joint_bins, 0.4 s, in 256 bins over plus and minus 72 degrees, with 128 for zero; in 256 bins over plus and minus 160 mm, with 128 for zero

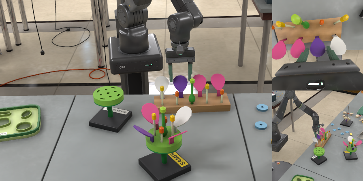R joints -26 37 93 -5 45 35, 535 149 96, 11 -1 -99, -9 -100 0, 62. Torso joints 481. Camera 1963 -106 878, -87 5 -50, 9 99 -6

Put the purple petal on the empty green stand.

128 130 129 128 126 128 145 128
